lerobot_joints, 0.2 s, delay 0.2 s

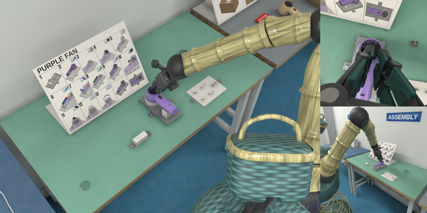R joints 151 22 33 121 -74 -35 65, 702 -74 120, 46 10 -88, 19 -98 -1, 12. Torso joints 427. Base. Camera -123 335 1189, 54 -27 -79, -44 -90 0
{"j1.pos": 151.5, "j2.pos": 21.9, "j3.pos": 33.5, "j4.pos": 120.5, "j5.pos": -74.3, "j6.pos": -34.8, "j7.pos": 64.8, "grip.pos": 11, "t1.pos": 427.0, "forward.pos": 0.0, "left.pos": 0.0, "turn_left.pos": 0.0}

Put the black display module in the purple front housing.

{"j1.pos": 152.7, "j2.pos": 12.9, "j3.pos": 29.0, "j4.pos": 115.3, "j5.pos": -71.9, "j6.pos": -39.6, "j7.pos": 86.3, "grip.pos": 26, "t1.pos": 426.8, "forward.pos": 0.1, "left.pos": 0.0, "turn_left.pos": 0.0}
